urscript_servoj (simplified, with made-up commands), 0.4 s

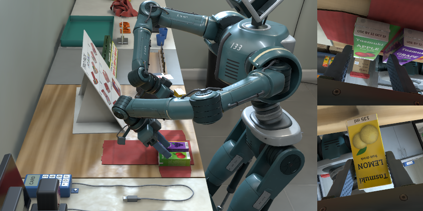R joints 105 17 -126 99 -35 92 -126, 268 -110 89, -79 -21 -58, 19 -98 10, 49. L joints 88 31 -105 81 -62 107 -141, 386 188 53, -67 12 -74, -19 -98 2, 57. Torso joints 379. Base. Camera 777 1634 932, -22 -87 -43, -97 23 3
right: servoj([1.8286, 0.2998, -2.2023, 1.7325, -0.6061, 1.6064, -2.2067])
right: rq_move(141)
left: servoj([1.5392, 0.5413, -1.8396, 1.4186, -1.0804, 1.8624, -2.4623])
left: rq_move(123)
set_torso([0.379])
set_base([0.000, 0.000, 0.0000])

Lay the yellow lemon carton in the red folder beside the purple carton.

right: servoj([1.8742, 0.3615, -2.2208, 1.7508, -0.6221, 1.5603, -1.7193])
right: rq_move(147)
left: servoj([1.6109, 0.4509, -1.7353, 1.4204, -1.1868, 1.7196, -2.5687])
set_base([0.000, 0.000, -0.0001])
